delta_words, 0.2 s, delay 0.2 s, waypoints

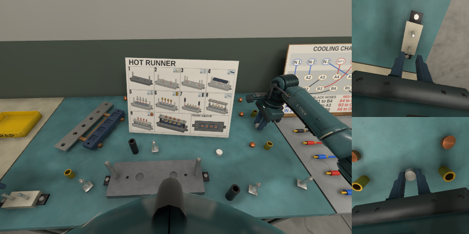R 364 486 432, 0 100 1, -3 -1 100, 24. L -482 419 131, -1 100 0, 4 1 -100, 26. Base. Camera 504, 0 71 70, 100 0 0

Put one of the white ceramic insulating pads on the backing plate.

R right 0 cw 1 tipright 1 close 24 L away 1 B500500500
